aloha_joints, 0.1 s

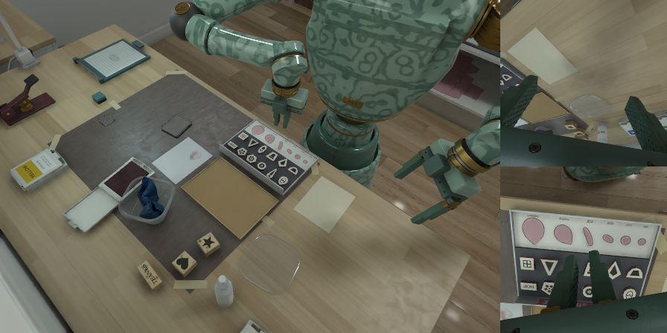R joints 80 44 -87 135 113 -114 123, 329 -151 103, -6 -1 -100, -8 100 0, 14. L joints 81 61 -71 122 108 -85 24, 467 196 177, 21 -36 -91, 86 50 0, 100. Torso joints 272. Base. Camera 951 60 753, -54 -26 -80, -46 89 2
[1.410, 1.070, -1.247, 2.137, 1.879, -1.484, 0.419, 0.91, 1.399, 0.772, -1.513, 2.358, 1.975, -1.982, 2.150, 0.13, 0.272, 0.000, 0.000, 0.000]

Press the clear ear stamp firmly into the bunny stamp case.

[1.409, 1.069, -1.247, 2.136, 1.878, -1.483, 0.417, 0.91, 1.257, 0.763, -1.536, 2.348, 1.740, -1.953, 2.039, 0.13, 0.272, 0.000, 0.000, 0.000]
